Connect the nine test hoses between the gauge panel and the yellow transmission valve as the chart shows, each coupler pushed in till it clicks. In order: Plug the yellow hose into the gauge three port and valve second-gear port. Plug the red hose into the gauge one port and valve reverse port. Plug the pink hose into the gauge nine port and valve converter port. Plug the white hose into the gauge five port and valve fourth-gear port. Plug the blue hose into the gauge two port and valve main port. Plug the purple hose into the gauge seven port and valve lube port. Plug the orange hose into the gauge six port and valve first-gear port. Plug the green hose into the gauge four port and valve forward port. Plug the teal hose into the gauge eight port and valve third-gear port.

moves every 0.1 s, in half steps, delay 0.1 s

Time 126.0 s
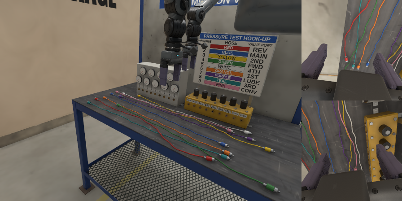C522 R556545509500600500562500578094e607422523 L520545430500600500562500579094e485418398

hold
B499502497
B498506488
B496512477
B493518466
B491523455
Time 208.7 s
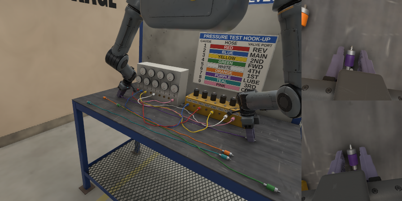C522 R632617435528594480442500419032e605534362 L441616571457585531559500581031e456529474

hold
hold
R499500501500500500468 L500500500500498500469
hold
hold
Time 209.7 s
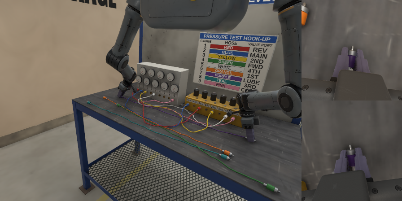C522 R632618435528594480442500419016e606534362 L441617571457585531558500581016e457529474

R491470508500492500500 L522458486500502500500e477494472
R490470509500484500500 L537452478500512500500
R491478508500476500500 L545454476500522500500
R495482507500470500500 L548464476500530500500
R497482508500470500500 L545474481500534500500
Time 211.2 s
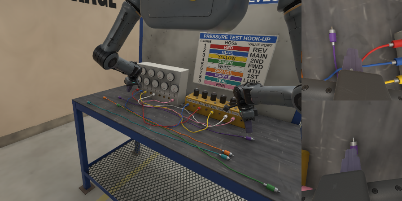C522 R629607439533594491474500404000e612531357 L458602562470585544582500557000e446525458

R492484497500510500532 L459498494500476500532
R492488500500510500500 L459502494500472500500
R492494500500508500500 L462506497500474500500
R496502501500506500500 L472514498500480500500
R499508501500504500500 L484520501500488500500
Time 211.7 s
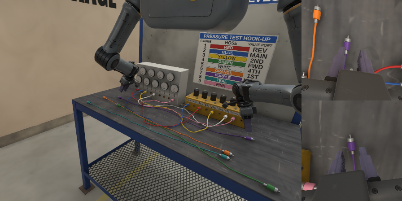C522 R626604438532594488466500406032e611531357 L448602561461585536567500574032e448526458

R501506501 L493512501500494500500
hold
L500500500
hold
hold
hold
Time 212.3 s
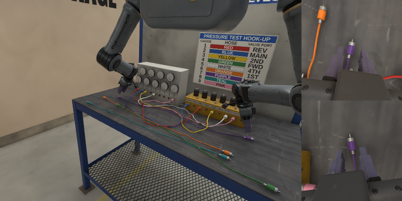C522 R626605439532594488464500407032e611531358 L445604561459585533563500578032e449527460

R512516495500502500500 L491516508500504500500
R523532493 L482532516500506500500
R525540491500502500500 L482538516500506500500
R519542494 L485540511
R512538495 L490538507500502500500
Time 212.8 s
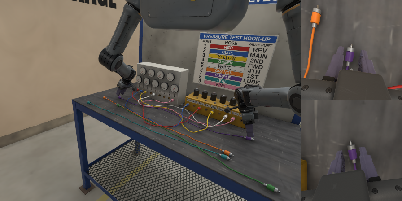C522 R631612437532594487463500407032e610531358 L442611564460585535566500575032e451528463

R506530497 L497530503
R501518499 L500518500
L499508499
R499502501 L500502500
hold
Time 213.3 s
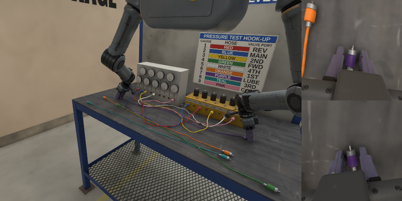C522 R632618437532594487463500407032e609532360 L441617565460585535566500575032e453529466

hold
R500500500500500500468 L500500500500500500468
hold
hold
hold
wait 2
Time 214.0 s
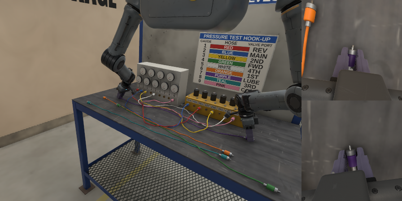C522 R632618437532594487463500407017e609532360 L441617565460585535566500575016e453529466

hold
hold
R499498501 L500496500
R493484504500498500500 L503474497e485494489
R490470507500494500500 L512450495500502500500e478490479
R490472507500486500500 L527438494500512500500
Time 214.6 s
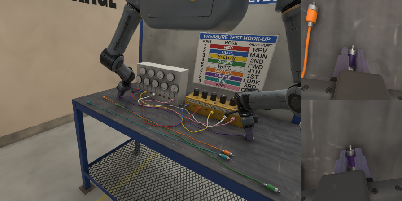C522 R631615437532594488464500407016e610532359 L442613564460585535566500575016e452528465

R493478507500478500500 L543440494500522500500
R494480505500474500500 L548454494500530500500
R493480507500472500500 L553470496500534500500
R494482508500472500500 L555482496500536500500
R495482510499472501500 L558486496500538500500
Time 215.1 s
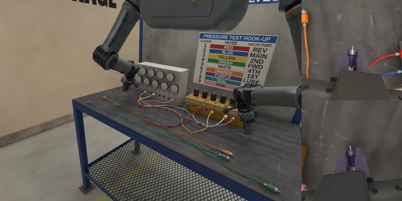C522 R628609439534594495486500401016e613530356 L454600563470585544583500556016e446525457

R492482510500472503500 L557490492500538500500
R490484509501472501500 L557492489499536499500e482486492
R492484510500472500500 L558494483499536499500
R494482514500472500500 L558494483501536499500
R492484512500472500500 L555496480501536499500
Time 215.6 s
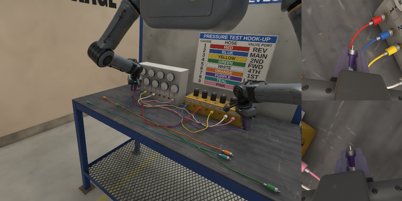C522 R626604442534594504513500401016e616527353 L470598560487585552597500524016e441522454

R491486511500472500500 L555496477500536500500
R492486515500472500500 L554496476500536500500
R492486518500472500500 L554496476499536499500
R492488518500472500500e515494502 L552498474499536499500
R492492518500472500500e515494505 L554498473500536500500
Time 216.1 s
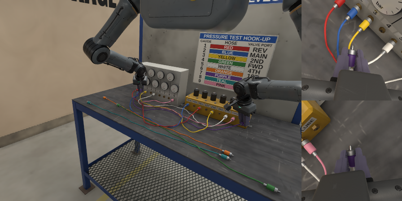C522 R624600446531594513540500408016e618526352 L485597553506585553599500489016e437518453

R496494520500472500500 L554498470500536500500
R493498522501472501500 L551500470500536500500
R496504522500470500500 L553500472500536500500
R500508521500470500500 L554502470499536499500
R503510519500472500500 L558504472499536499500
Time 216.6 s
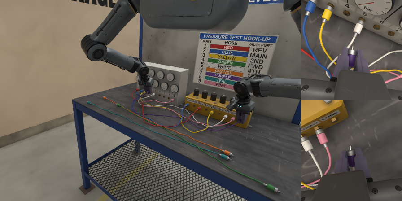C522 R623600452527594522564500423016e622525354 L500596545523585548590500455016e433515456

R502512517500474500500 L564510472500534500500e503504530
R506518519500478500500 L572526481500520500500e521522527
R509524522500482500500 L573540491500508500500e543538518
R513526521500490500500 L558540502
R510524518 L533534510
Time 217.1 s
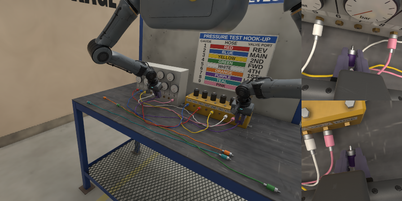C522 R624605457522594527578500438016e625525359 L519603540533585542578500438016e438520462

R504516510 L514520509
R503506503 L503506503
hold
hold
hold
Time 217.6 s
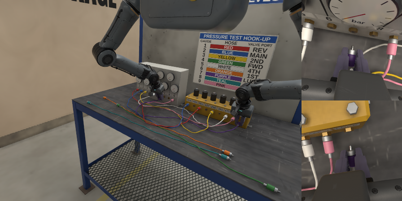C522 R626608459522594527579500438016e625525361 L522607541533585542579500438016e442523464

R508498506 L504500510
R516496512 L509498519
R519496518 L513496523
R515498516 L510498520
R513498515 L509500516
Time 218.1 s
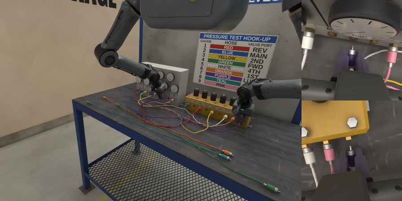C522 R629607462521594527578500438016e625526363 L524607545533585542579500438016e444524466

R513498515 L511500515
R512500513 L513500515
R515498516 L513498518
R517498522 L517498522
R521498527 L523498528
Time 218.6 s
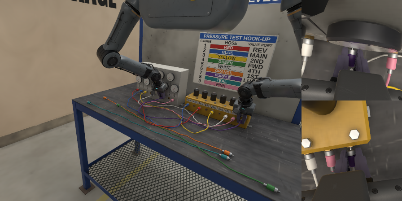C522 R630607464521594526579500438016e625526367 L525607548532585541579500438016e447525469

R523498528503500500500e509498519 L524498530
R523498528 L524496530
R519498524 L519496524
R517498522 L517496522
R511498515 L512496513
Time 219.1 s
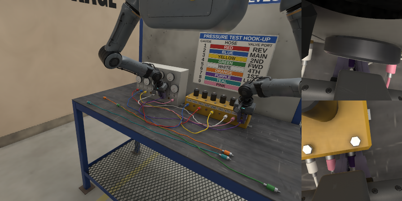C522 R631607466520595525579500439016e625526369 L526607549531586540579501438016e449526471

R505498506 L505496506
R500498500 L500496500
R497498497 L497496494
R496498496 L497496494
hold
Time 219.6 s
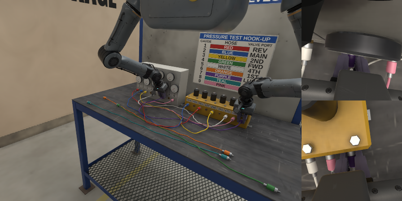C522 R631607466521594527579500438016e626526367 L526607549532585542579500438016e448526469

hold
R496498496500500500512 L497496494500500500512
hold
hold
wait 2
R501500499 L499500499
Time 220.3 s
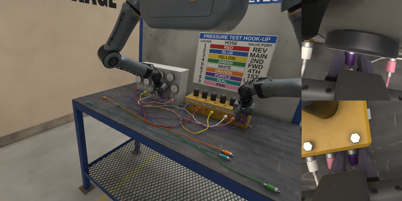C522 R631607465521594527579500438028e626526367 L526606548532585542579500438028e447526469

R497488494 L495488497
R488470484 L484470491
R475460469500504500500 L462458488
R464460457500512500500 L435456491500498500500
R461470454500522500500 L418464496500490500500
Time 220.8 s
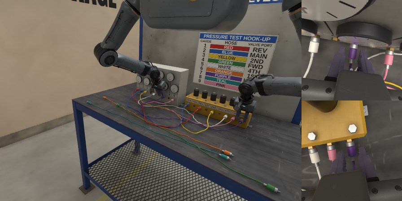C522 R628601461521594527578500437028e625526362 L522601547532585542579500438028e442523466

R467482460500530500500 L415478501500478500500
R475490463499534499500 L420492507501468499500
R475496463497536500500 L426500510501466499500
R474498462500536500500 L426502510500464500500e492490470
R471500464500534500500 L424502512500464500500
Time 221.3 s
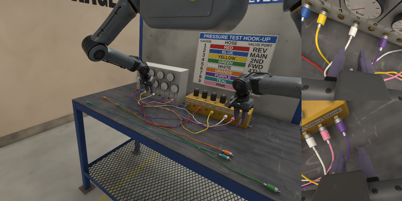C522 R620596450528594519557500418028e620526353 L500595547523585548590500457028e434516456

R475502466500536500503 L426504510500464500503
R472504466500536500500 L426506507499464501500
R474504465500534500500 L426504507500464500500
R474502465500534500500 L427504509500466500500
R472502463500534500500 L426504507500466500504
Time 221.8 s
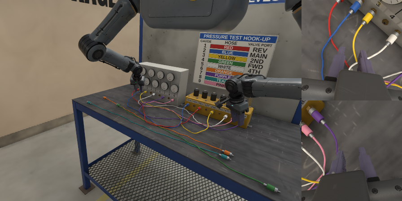C522 R612597440533594509527500404031e622524351 L479596550506585553599500490028e434515449

R474504465500534500500 L426502507501464501500
R472504463499536499500 L427504506501464501500
R471504464499536499500 L427504506500464500500
R472504466500534500500 L426504507499464501500e507506499
R471504464500534500500 L426502507500466500500
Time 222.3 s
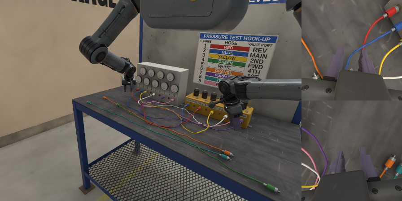C522 R604598430534594498493500400031e623524352 L458597552488585552597500524032e437517444

R469504463500534500500 L426502507500466500500
R469504463500534500500 L429504505500464500500
R471506464499536501500 L429504505500464500500
R472506466499536501500 L426504505499464501500
R468508464500534500500e482504486 L423508507500468503500
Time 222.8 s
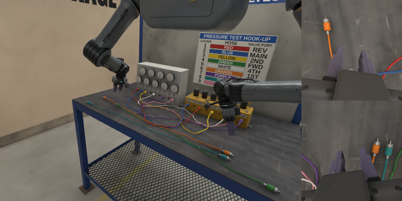C522 R596599420531594486460500408031e620524350 L438598553472585544584499555032e440520445

R465510461500534500500 L419512508501472501500
R468518461500526500500 L424518509500480500500
R472528469500512500500 L446526511
R483526478500504500500 L471524510500498500500
L489510502
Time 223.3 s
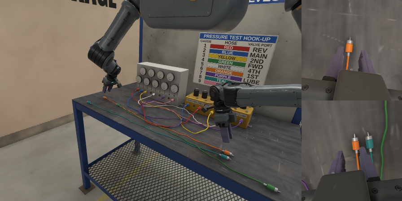C522 R587603410527594479438500421031e617525347 L418603556462585537570500572032e443523452

R499502499
L500500500
hold
R504508496500502500500 L497508505500498500500
R513524488500504500500 L491524511500494500500e500502524
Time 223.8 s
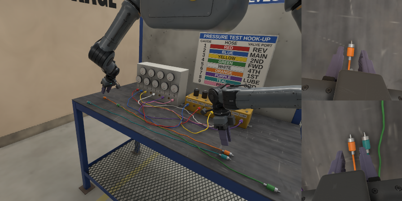C522 R586605409526594479438500422031e617525347 L416605556462585537569500572032e443523453

R519536485500506500500 L488536514500492500500
R516542488500506500500 L487540512500494500500
R510540491 L491540508500496500500
R506534495 L496532504
R503522500 L500522500
